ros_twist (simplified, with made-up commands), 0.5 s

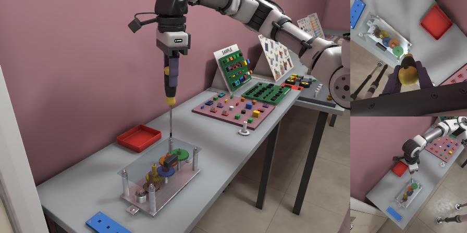R 550 323 1058, 0 0 -100, 95 -31 0, 31. Base. Camera 12 692 1275, 73 -52 -44, -58 -82 1

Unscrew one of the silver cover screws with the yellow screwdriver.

twist: {linear: {x: -0.002, y: 0.004, z: 0.003}, angular: {x: -0.01, y: 0.00, z: -2.15}}
gripper: {position: 0.022}
cmd_vel: {linear: {x: 0.000, y: 0.000}, angular: {z: 0.000}}
